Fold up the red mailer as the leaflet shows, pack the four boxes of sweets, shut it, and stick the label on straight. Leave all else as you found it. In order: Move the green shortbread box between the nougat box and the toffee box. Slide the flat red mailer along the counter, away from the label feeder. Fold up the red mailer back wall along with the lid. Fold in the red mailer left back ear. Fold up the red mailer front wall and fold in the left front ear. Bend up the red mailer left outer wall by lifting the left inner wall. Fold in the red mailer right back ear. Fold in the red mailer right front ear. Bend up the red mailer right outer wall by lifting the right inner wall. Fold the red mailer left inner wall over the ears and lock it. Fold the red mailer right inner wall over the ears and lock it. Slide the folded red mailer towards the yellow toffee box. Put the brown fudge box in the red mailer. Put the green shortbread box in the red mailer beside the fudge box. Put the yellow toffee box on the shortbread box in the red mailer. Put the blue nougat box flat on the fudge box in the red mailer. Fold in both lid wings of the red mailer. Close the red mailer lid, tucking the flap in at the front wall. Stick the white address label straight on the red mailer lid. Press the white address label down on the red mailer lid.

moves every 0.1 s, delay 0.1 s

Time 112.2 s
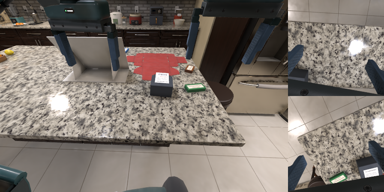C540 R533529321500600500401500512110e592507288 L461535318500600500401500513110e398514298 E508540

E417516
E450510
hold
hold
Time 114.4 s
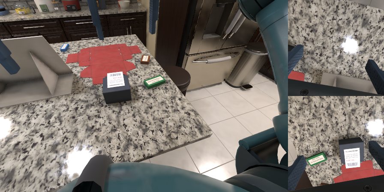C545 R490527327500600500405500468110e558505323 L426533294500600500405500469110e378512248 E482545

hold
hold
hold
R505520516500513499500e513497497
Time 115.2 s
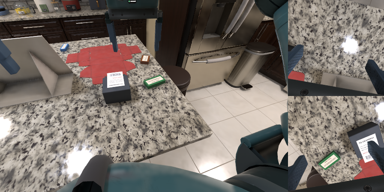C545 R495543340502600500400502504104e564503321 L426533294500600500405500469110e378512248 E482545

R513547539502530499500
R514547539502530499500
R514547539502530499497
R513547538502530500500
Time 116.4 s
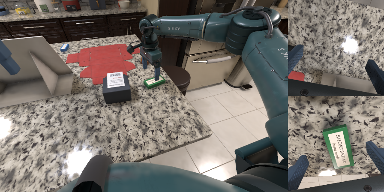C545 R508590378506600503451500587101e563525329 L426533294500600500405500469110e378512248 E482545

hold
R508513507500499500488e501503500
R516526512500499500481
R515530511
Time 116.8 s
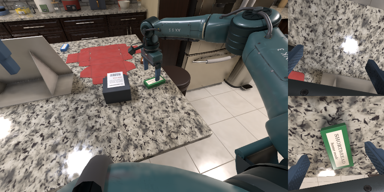C545 R510593380506600504451500587093e563525329 L426533294500600500405500469110e378512248 E482545

R510527507500499500491
R505526504
R503523502
R501514501
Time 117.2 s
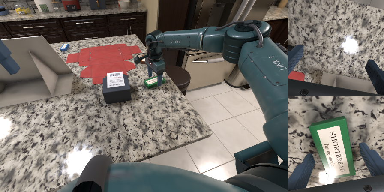C545 R514606383506600504450500587079e563533330 L426533294500600500405500469110e378512248 E482545

hold
hold
R499499499500500500460
R500500500500500500460
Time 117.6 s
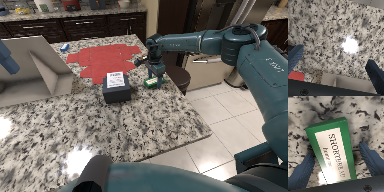C545 R514608383506600504450500587079e563534330 L426533294500600500405500469110e378512248 E482545

R500500500500500500460
R500500500500500500460
R500500500500500500460
R500500500500500500490
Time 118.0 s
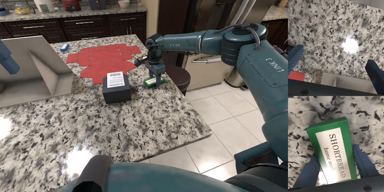C545 R514608383506600504450500587054e563534330 L426533294500600500405500469110e378512248 E482545

R500500500500500500490
R500500500500500500490
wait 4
R500482500
R500465499
R499458496500499500500
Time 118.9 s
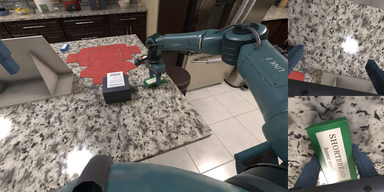C545 R514605383506600504450500587053e564532330 L426533293500600500405500469110e378512248 E482545

R499459490500496500500
R498459481500484501500
R497458471499471501500
R496458465500466500500e521477489
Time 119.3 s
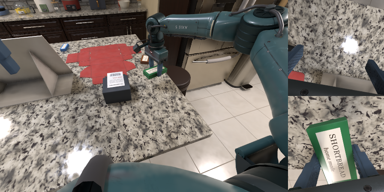C545 R513587378505600505441499580053e569523327 L426533294500600500405500469110e378512248 E482545

R495458462500465500500e519478488
R495459460500465500500e517483489
R495460460500465500500e515484489
R495459460501464499500
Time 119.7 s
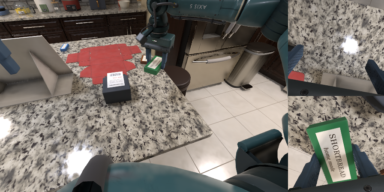C545 R512568362501600507408498540053e578514323 L426533294500600500405500469110e378512248 E482545

R495459460501464499500
R495459460501465499500
R496462463502467499500
R498476477501479499500
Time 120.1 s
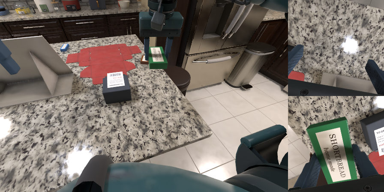C545 R510550344498600510401499487053e582508318 L426533294500600500405500469110e378512248 E482545

R499492492
hold
hold
E502499
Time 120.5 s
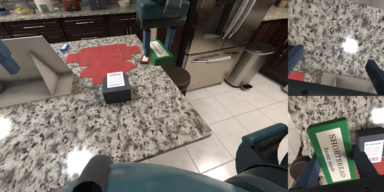C545 R509544338497599510405500469053e583506317 L426533294500600500405500469110e378512248 E482545

E518491
E543478
E565467
E568466
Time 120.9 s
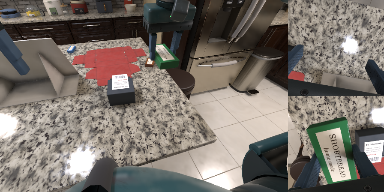C543 R516545337498599510403500476053e588507311 L431534298500600500403500476110e380513256 E486543

E549476
hold
hold
hold
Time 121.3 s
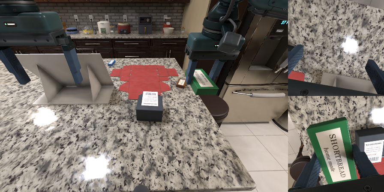C536 R541547329500599510400500499053e605509287 L449536311500600500400500499110e389515282 E499536

hold
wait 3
B499503504
B499508512
B499514522
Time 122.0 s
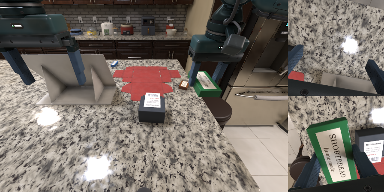C536 R542547329500599510400500500053e605509285 L449536312500600500400500500110e389515283 E500536

B498520531
B497525538
B496529544
B496532549
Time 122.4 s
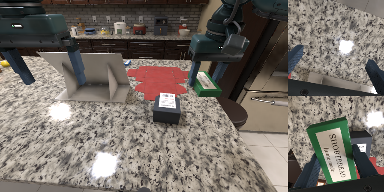C536 R542547329500599510400500500053e602509287 L449536312500600500400500500110e386515281 E500536

B496534553
B496534554
B496534553
B496532550
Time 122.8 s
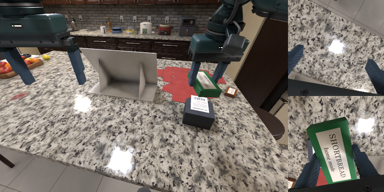C536 R542547329500599510400500500053e606509285 L449536312500600500400500500110e390515283 E500536

B496530546
B497526541
B498522535
B498517527
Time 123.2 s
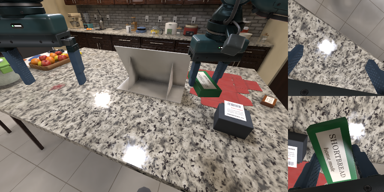C536 R542547329501599510400500500053e604509287 L450536312500600500400500500110e388515282 E500536

B499511517
B500505507
B501503505
B503507513
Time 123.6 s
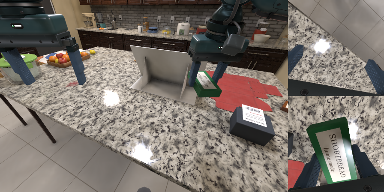C536 R542547329501599511400500500053e606509286 L450536312500600500400500500110e390515283 E500536

B505514524
B507521534
B509526542
B511530549
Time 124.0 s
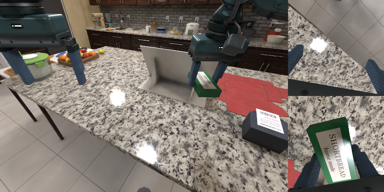C536 R542547329500599510400500500053e603509288 L449536312500600500400500500110e387515282 E500536

B511533554
B511534557
B512535557
B512534556
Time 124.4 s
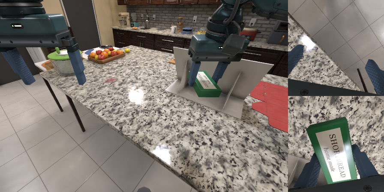C536 R542547329500599510400500500053e605509285 L449536312500600500400500500110e389515283 E500536

B511532553
B509528548
B508524540
B507519531
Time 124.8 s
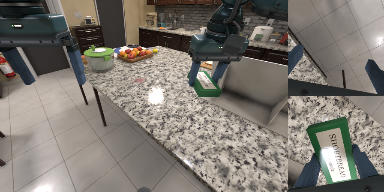C536 R542547329500599510400500500053e606509285 L449536312500600500400500500110e390515283 E500536

B505513521
B502506511
B502503507
B507506515
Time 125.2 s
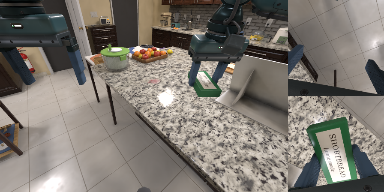C536 R542547329501599510400501500053e606509285 L450536312500600500400500500110e390515283 E500536

B514513531
B521520546
B526526557
B529529565
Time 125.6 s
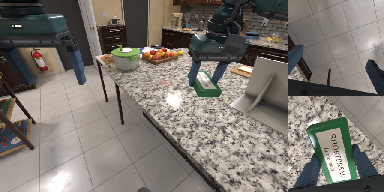C536 R542547329500599511400500500053e605509286 L449536312500600500400500500110e389515283 E500536

B530531569
B530531570
B529530567
B526527561
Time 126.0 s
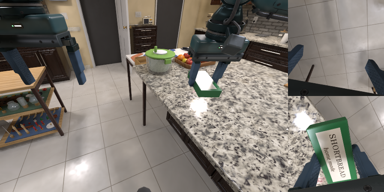C536 R542547329500599510400500500053e605509285 L449536312500600500400500500110e389515283 E500536

B522523551
R501499499 B517517538
B510510523
B504503509
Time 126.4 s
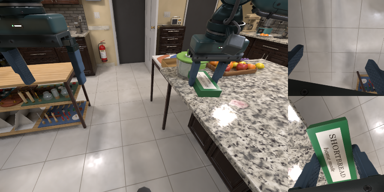C536 R542547329501599510400501500053e606509285 L450536312500600500400500500110e390515283 E500536

hold
hold
hold
hold
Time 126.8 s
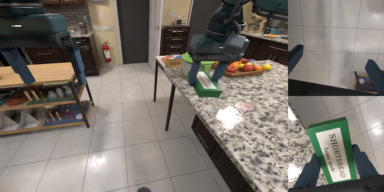C536 R542547329500599511400500500053e605509286 L449536312500600500400500500110e389515283 E500536

hold
hold
hold
B502500500
B505501500
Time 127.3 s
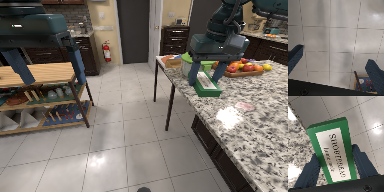C536 R542547329500599511400500500053e605509286 L449536312500600500400500500110e389515284 E500536

B508502500
B512503499
B516503499
B519504499
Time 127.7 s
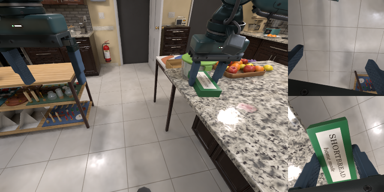C536 R542547329500599511400500500053e605509286 L449536312500600500400500500110e389515284 E500536

B522505500
B525505500
B528506499
B531506499
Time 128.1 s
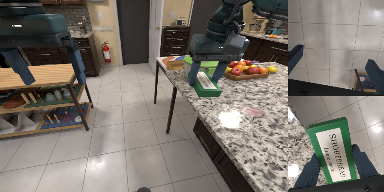C536 R542547329500599511400500500053e606509286 L449536312500600500400500500110e390515284 E500536

B534507499
B537508499
B540509498
B543509498
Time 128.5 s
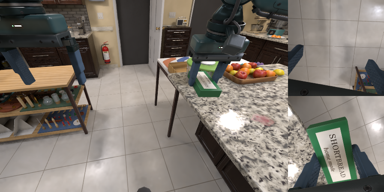C536 R542547329500599511400500500053e605509286 L449536312500600500400500500110e389515283 E500536

B545509499
B548510499
B551511498
B553511498
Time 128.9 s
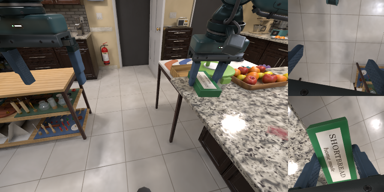C536 R542547329500599511400500500053e605509286 L449536312500600500400500500110e389515284 E500536

B556512498
B558512498
B560513498
B561513498
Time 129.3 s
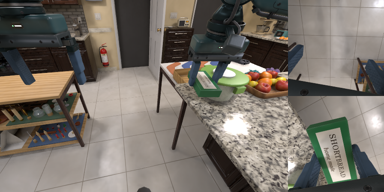C536 R542547329500599511400500500053e605509289 L449536312500600500400500500110e389515287 E500536

B563513498
B565513498
B567514498
B568515498
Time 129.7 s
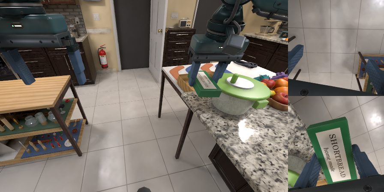C536 R542547329500599511400500500053e605509286 L449536312500600500400500500110e389515284 E500536

B569515498
B570515498
B571515498
B572515498
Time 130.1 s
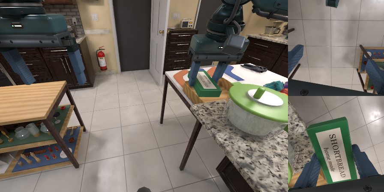C536 R542547329500599511400500500053e605509286 L449536312500600500400500500110e389515283 E500536

B573515497
B573515497
B574515498
B574516498
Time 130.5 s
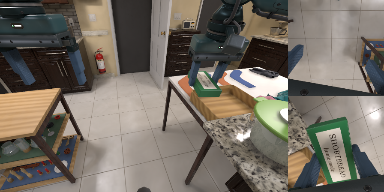C536 R542547329500599511400500500053e605509286 L449536312500600500400500500110e389515283 E500536

B574516498
B573515498
B573515498
B573515497
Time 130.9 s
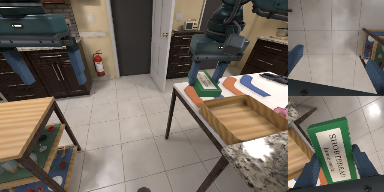C536 R542547329500599511400500500053e606509286 L449536312500600500400500500110e390515283 E500536

B573515497
B572515498
B571515498
B569515498
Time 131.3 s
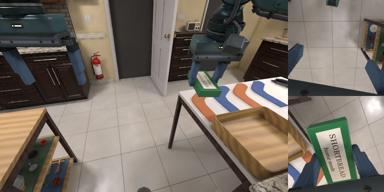C536 R542547329500599510400500500053e605509286 L449536312500600500400500500110e389515283 E500536

B568515498
B567514498
B566513498
B564513498
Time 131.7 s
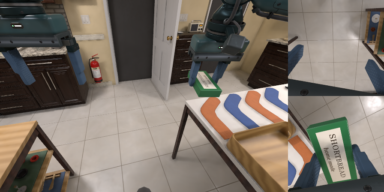C536 R542547329500599510400500500053e606509286 L449536312500600500400500500110e390515283 E500536

B563513498
B561513498
B558513498
B556512498
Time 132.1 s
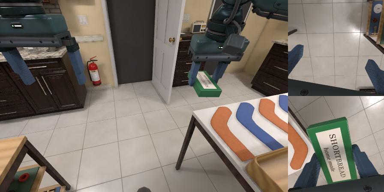C536 R542547329500599510400500500053e606509285 L449536312500600500400500500110e390515283 E500536

B554511498
B552511498
B550510498
B547510499
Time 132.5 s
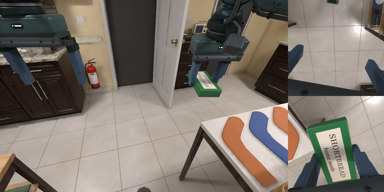C536 R542547329500599510400500500053e605509286 L449536312500600500400500500110e389515283 E500536

B544509499
B541509499
B539508498
B536508498
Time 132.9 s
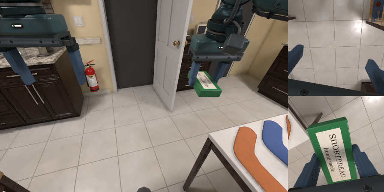C536 R542547329500599510400500500053e605509285 L449536312500600500400500500110e389515283 E500536

B533507499
B529506500
B526505499
B523505499
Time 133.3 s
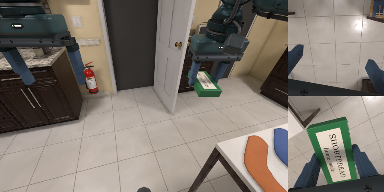C536 R542547329500599510400500500053e605509287 L449536312500600500400500500110e389515285 E500536

B520504499
B517504500
B513503500
B510502500
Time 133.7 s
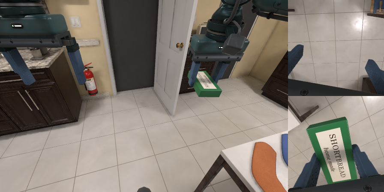C536 R542547329500599510400500500053e605509285 L449536312500600500400500500110e389515283 E500536

B507501499
hold
B502501499
B504503495
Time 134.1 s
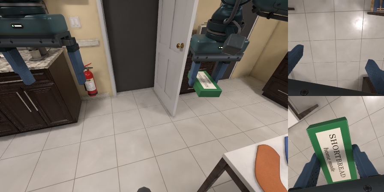C536 R542547329500599510400500500053e605509285 L449536312500600500400500500110e389515283 E500536

B508506489
B513509483
B518512477
B521514472
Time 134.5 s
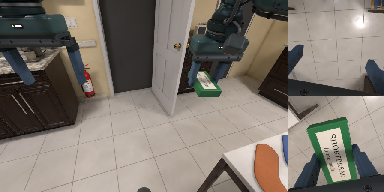C536 R542547329500599511400500500053e605509286 L449536312500600500400500500110e389515284 E500536

B525516467
B529519462
B533521456
B536523452
